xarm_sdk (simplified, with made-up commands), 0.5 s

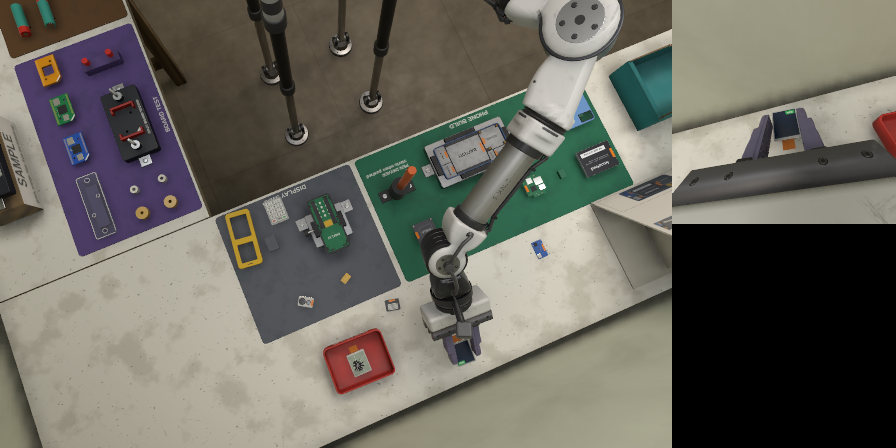R 950 -117 902, 83 -5 -56, -7 -100 -1, 35. Base. Camera 737 -293 1731, -12 7 -99, 41 91 1
arm.set_servo_cartesian([949.9, -117.3, 901.6, -179.2, -55.9, -4.6])
arm.set_gripper_position(271)
base.move(0.0, 0.0, 0.0)

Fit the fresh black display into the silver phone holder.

arm.set_servo_cartesian([849.2, -156.9, 962.3, -179.0, -55.6, -4.0])
arm.set_gripper_position(254)
